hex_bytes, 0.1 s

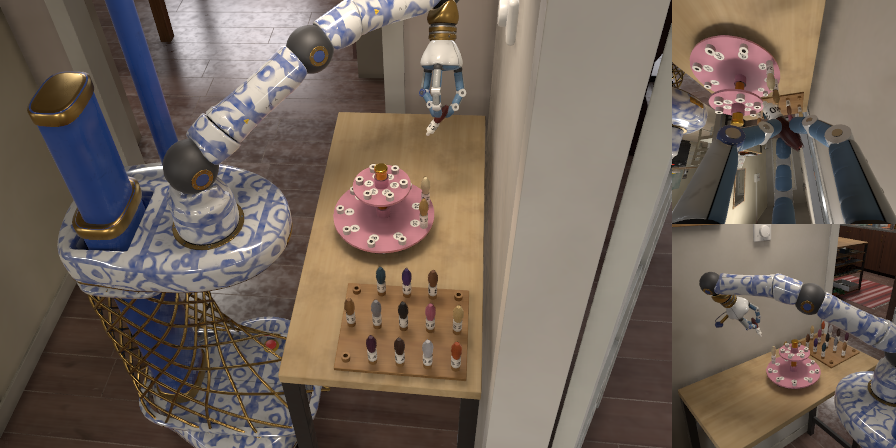R 140 1000 1260, -8 77 -63, 70 -41 -59, 14, tips 0 -12 146, 14 8 146, -15 8 146. Base. Camera 2070, -6 73 68, 100 9 0

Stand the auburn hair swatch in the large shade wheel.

7CA7E480E8147F28E5FF8800800800800800800800800800800800800
